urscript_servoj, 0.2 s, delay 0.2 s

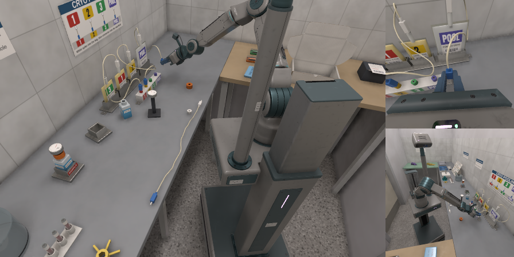R joints 2 47 44 105 -13 -11 -28, 589 418 106, 43 72 -55, 86 -51 1, 15. Torso joints 516. Base. Camera -594 397 711, 72 -9 -69, -10 -99 3
servoj([0.0275, 0.8156, 0.7743, 1.8370, -0.2287, -0.1988, -0.4815])
rq_move(221)
set_torso([0.516])
set_base([0.000, 0.000, 0.0000])

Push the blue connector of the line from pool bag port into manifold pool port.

servoj([-0.0113, 0.8716, 0.8030, 1.8559, -0.2526, -0.3148, -0.4988])
rq_move(255)
set_base([0.000, 0.000, 0.0003])
